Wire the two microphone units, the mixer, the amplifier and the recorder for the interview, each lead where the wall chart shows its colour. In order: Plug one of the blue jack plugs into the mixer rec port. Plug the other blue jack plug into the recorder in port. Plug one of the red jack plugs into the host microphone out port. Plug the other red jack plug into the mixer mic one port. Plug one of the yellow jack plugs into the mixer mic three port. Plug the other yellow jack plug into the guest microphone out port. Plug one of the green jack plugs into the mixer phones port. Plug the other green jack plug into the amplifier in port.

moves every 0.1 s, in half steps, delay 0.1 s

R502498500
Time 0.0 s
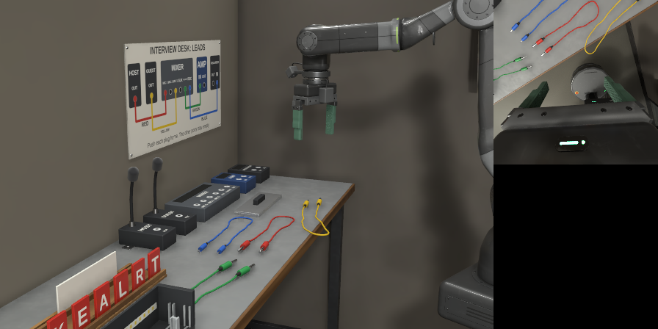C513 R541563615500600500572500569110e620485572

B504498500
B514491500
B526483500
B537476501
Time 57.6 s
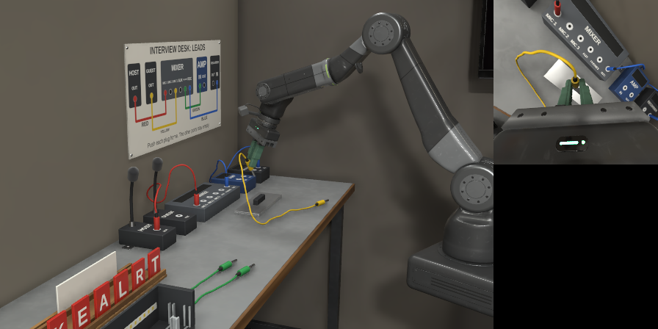C513 R498598684462592505458478588013e585501630

R423502491471526535500
R419508493471524535500
R425524495475522530500
R439538496478518524500
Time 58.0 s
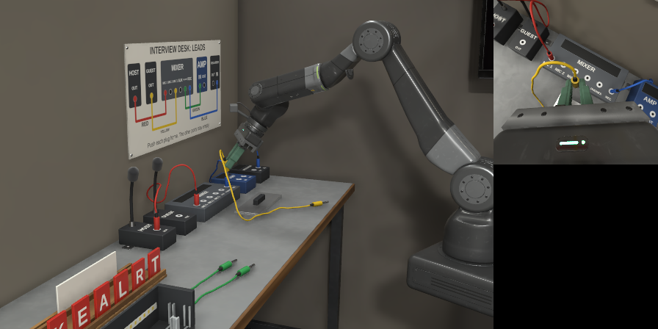C513 R481599682439579495481491598013e580506634

R461540496487512515500
R482536500
R496520498500500502500
hold
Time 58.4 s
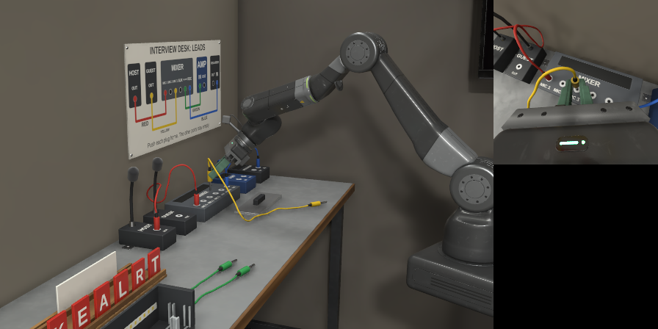C513 R470607682430571494491500600013e573513638

hold
hold
R502500500
R502502500
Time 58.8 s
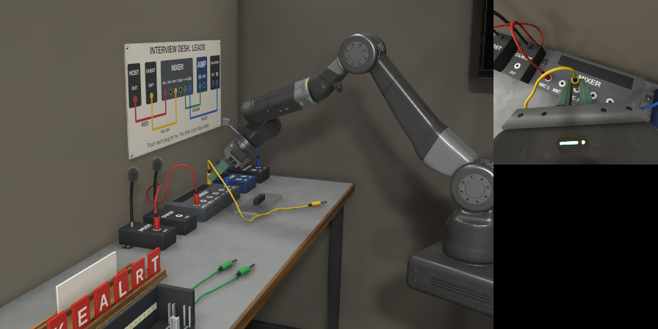C513 R470608682430571493490500600013e573513638

R502504500
R502506500
R502508500
R502510500
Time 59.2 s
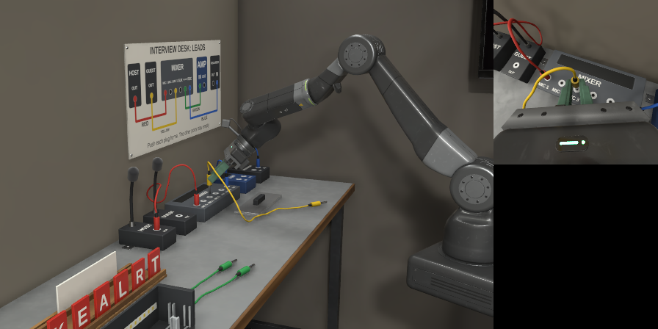C513 R470609682430571493490500600013e573514638

R502510500
R502510500
R502508500
R502508498
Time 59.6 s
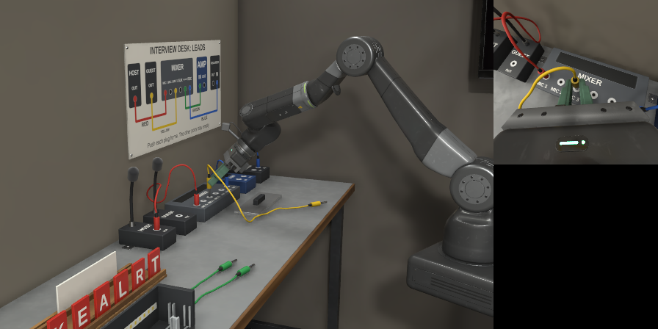C513 R470612682430571493490500600013e572515639

R502508498
R502510498
R502510498
R502512498498500500500
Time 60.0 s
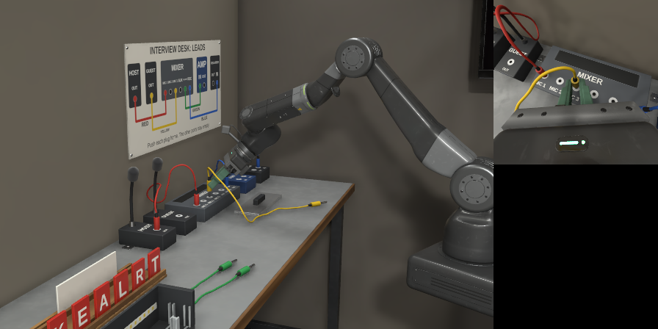C513 R470614682429571494491499600013e571516639

R502516498
R502514498
R502514498
R502518498
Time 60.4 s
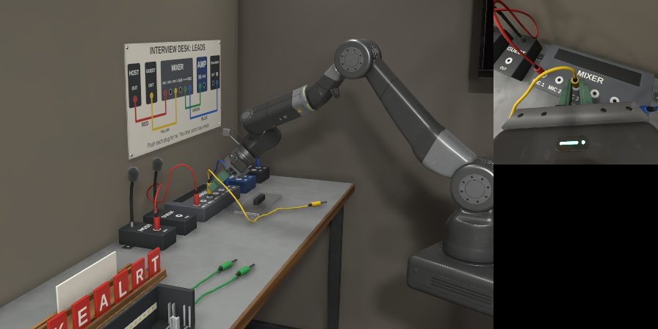C513 R470616682429570493491500600013e570517640

R500522498
R500524498
R500522498
R500520498
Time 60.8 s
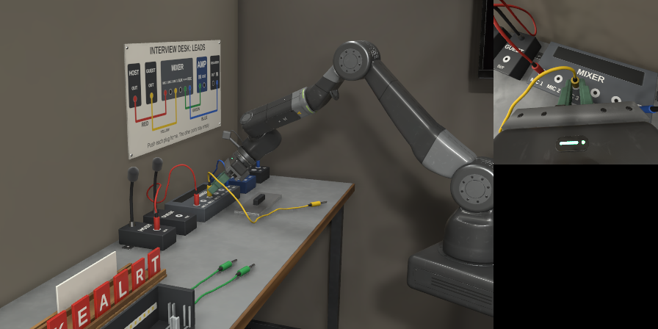C513 R470618682429570493491500600013e570518641

hold
hold
hold
R502504498
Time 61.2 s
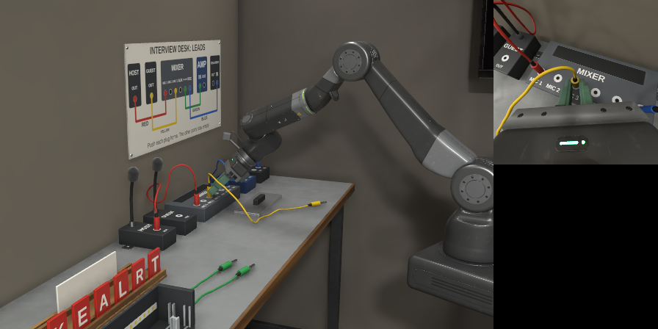C513 R470619682429570493491500600013e569518641

R504494500
R504492500
hold
hold
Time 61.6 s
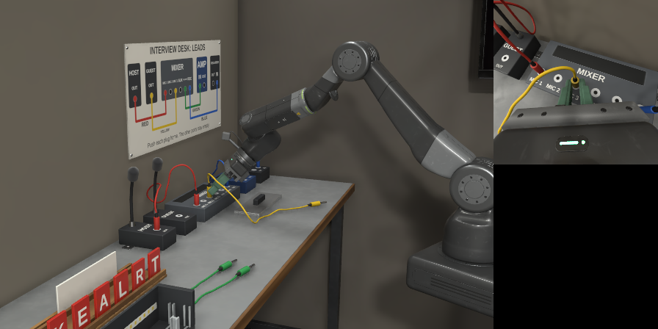C513 R470618682429571493491500600013e570518640

R504496500
hold
hold
hold
R504496500500500500514
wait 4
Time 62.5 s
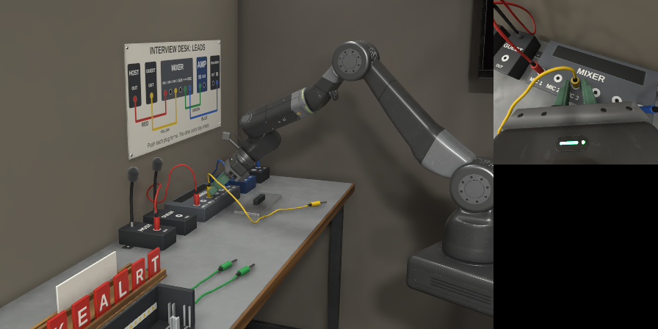C513 R470618682429570493491500600027e570518640

hold
R510496501
R530484503
R555472505502500496500
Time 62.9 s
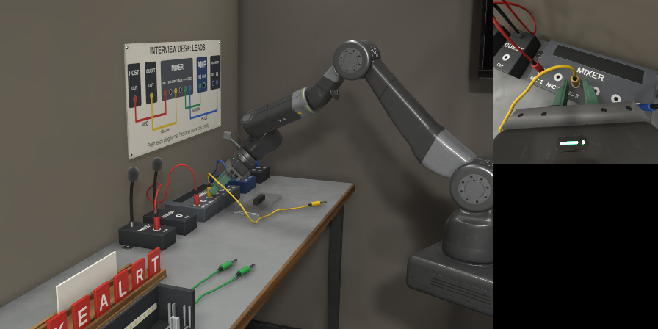C513 R472617682429571493491500600027e570517640

R577462507506496483500
R587458508509492471500
R585458510512490461500
R582462513516490454508
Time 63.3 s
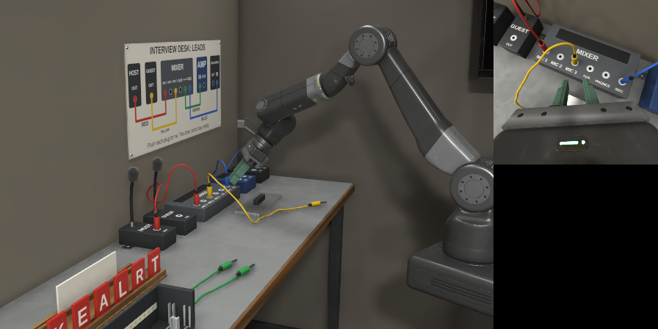C513 R489609684441581495486497599027e579508638

R575466511516490452500
R573472511516488452500
R574480513518488452500
R574486513518490452500
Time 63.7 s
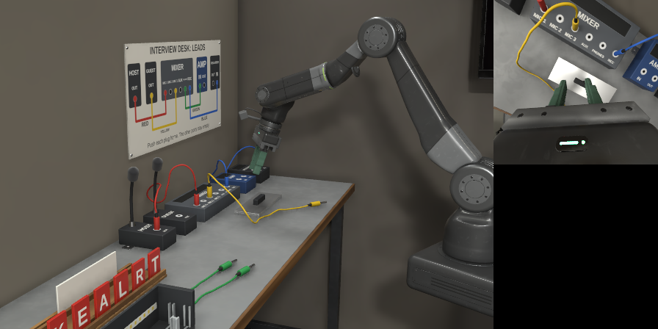C513 R505603687473596502476492597035e584503633

R571492511516490452500
R571496511516488452500
R571498511516488452500
R573500511516488452500
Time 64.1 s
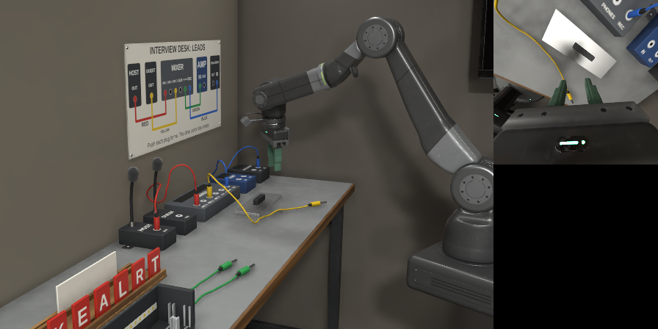C513 R521601689507599513464491593035e583503631

R575506511518488452500
R578510513518488452500
R582514513516490452500
R580524513516490456500
